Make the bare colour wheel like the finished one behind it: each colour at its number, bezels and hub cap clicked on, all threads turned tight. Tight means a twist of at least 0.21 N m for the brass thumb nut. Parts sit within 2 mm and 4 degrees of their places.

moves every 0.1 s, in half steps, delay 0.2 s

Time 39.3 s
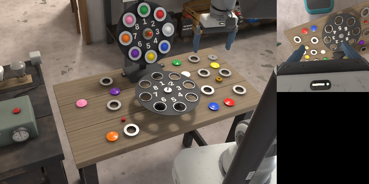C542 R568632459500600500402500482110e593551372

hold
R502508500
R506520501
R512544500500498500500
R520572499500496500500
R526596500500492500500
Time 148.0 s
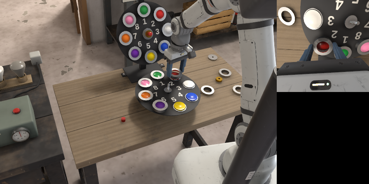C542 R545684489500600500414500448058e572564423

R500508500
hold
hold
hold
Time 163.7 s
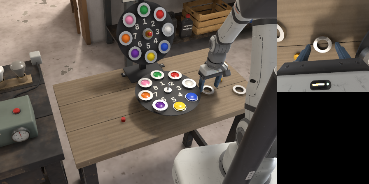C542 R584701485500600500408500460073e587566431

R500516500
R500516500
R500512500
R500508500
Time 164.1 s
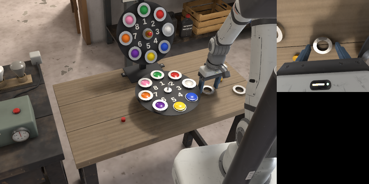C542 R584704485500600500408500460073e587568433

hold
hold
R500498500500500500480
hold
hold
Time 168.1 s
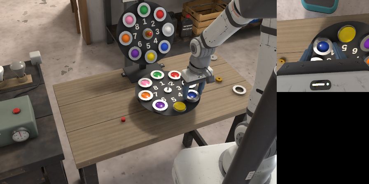C542 R559685456500600500408500460058e581554401

R500502500
hold
R500500500
hold
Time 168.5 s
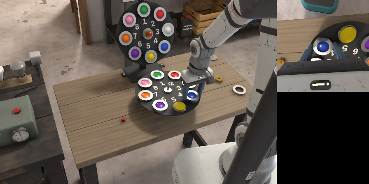C542 R559686456500600500408500460058e581554402

R500500500500500500510
R500500500500500500508
hold
hold
R500494500
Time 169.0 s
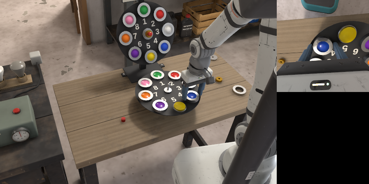C542 R559686456500600500408500460066e581554402

R500488500
R500486500
R500490500
R500496500
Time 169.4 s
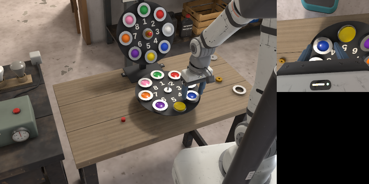C542 R559684456500600500408500460066e582554400

hold
R500500498500500500479
hold
R500500500
hold
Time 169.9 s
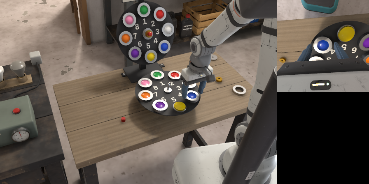C542 R559684456500600500408500460062e582554400

hold
hold
hold
R500506500
R500514500
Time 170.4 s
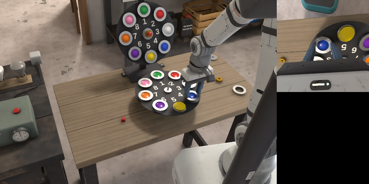C542 R559684456500600500408500460045e582554400

R500518500
R500520500
R500522500
R500526500
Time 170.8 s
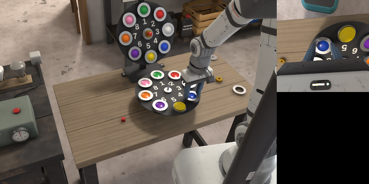C542 R559685456500600500408500460045e581554401

R500528500
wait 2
R500512500
R502498500
R506488503
R513478506
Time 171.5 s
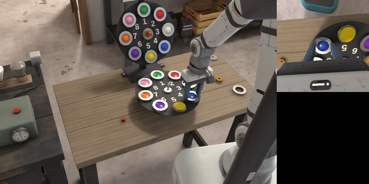C542 R559685456500600500408500460045e582554401

R536478517
R562486531
R585500543
R596512547500500500528
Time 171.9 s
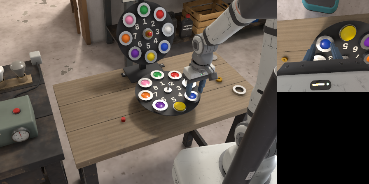C542 R564681458500600500408500460045e584553399

R600524547
R600530549
R600532549
R600534549
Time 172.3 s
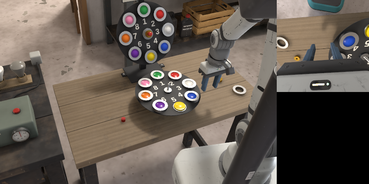C542 R583684467499600499408499460051e589556408

R600536549
R598538549
R590538546
R581536540
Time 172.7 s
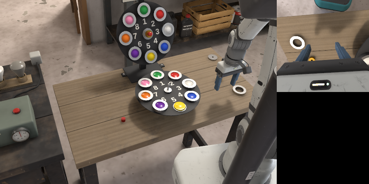C542 R602691477499600499408499460073e597561420

R566534532
R551530524
R532524515
R517516509
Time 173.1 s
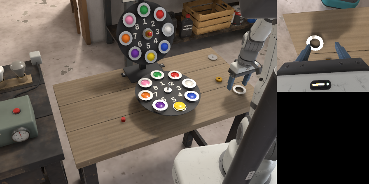C542 R617698484499600500408499460073e604566429

R506508503
hold
R500500500
hold
